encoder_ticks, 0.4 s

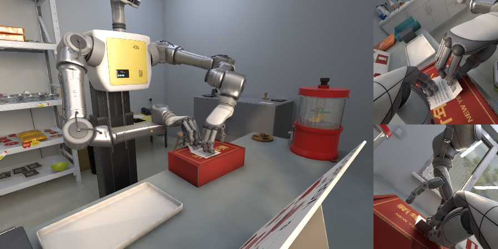R joints 28 20 -70 103 -45 -84 85, 588 -13 897, 65 -8 -75, 75 -4 66, 0, tips 17 41 135, 25 57 135, 6 57 135, -12 55 131. L joints 71 33 -73 85 93 -62 -29, 649 23 898, -6 19 -98, 0 98 19, 68, tips 12 -9 134, 25 -95 135, 7 -91 135, -12 -94 131. Torso joints 764. Base. Camera 1089 -572 1165, -68 69 -25, 71 70 0
2371,2273,1249,3221,1534,1093,3018,0,17,41,135,25,57,135,6,57,135,-12,55,131,2856,2428,1215,3012,3110,1347,1717,68,12,-9,134,25,-95,135,7,-91,135,-12,-94,131,764,0,0,2048

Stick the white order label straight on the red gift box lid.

2371,2274,1250,3223,1534,1092,3017,24,15,26,133,25,70,135,6,70,135,-12,67,131,2856,2423,1208,3004,3109,1340,1719,72,12,-8,134,25,-93,135,6,-101,138,-12,-94,131,764,0,0,2048
